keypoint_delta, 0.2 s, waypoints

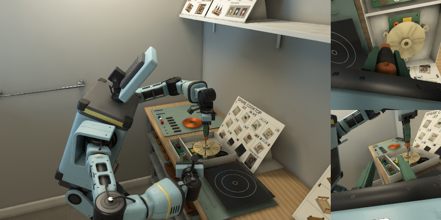R 77 651 917, 4 1 100, 100 -1 -4, 50. L 186 664 1146, 0 100 0, 10 0 100, 32. Base. Camera 855, -2 42 91, 100 4 0

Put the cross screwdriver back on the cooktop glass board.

R500500518501500500501500499 L490486495491500468508500533 B500500500
